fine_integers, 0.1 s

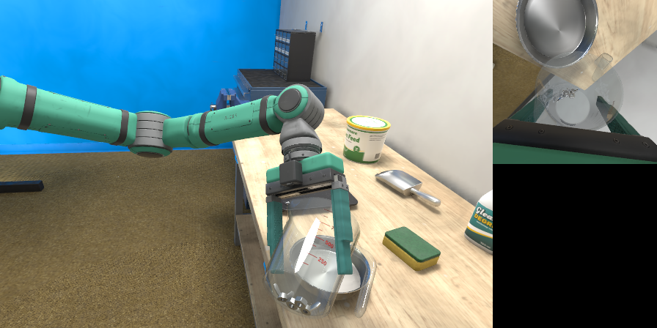R 685 -212 116, -10 -72 -69, 61 -59 53, 110. Camera 532 -535 454, 14 89 -44, 99 -14 3
68490,-21221,11579,22579,7259,-4375,10951

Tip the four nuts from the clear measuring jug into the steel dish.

68215,-22977,11041,22317,7243,-4637,9962
